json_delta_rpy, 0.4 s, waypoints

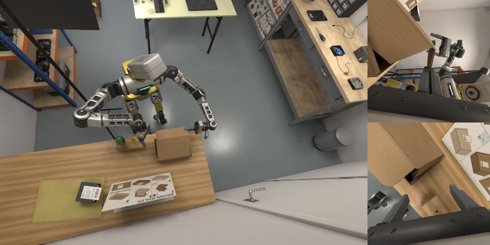R 423 -109 184, 41 8 -91, 72 -64 26, 93. L 461 175 171, -24 -97 0, -28 6 96, 2. Base. Camera 742 -143 1377, -26 25 -93, 42 90 13

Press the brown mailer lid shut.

{"right": {"position": {"x": 17.8, "y": 11.9, "z": -8.0}, "rotation": {"roll": -8.1, "pitch": 15.8, "yaw": 19.5}, "grip": 1.00}, "left": {"position": {"x": 10.7, "y": -2.6, "z": -18.6}, "rotation": {"roll": -6.6, "pitch": -23.4, "yaw": 1.4}, "grip": 0.00}}
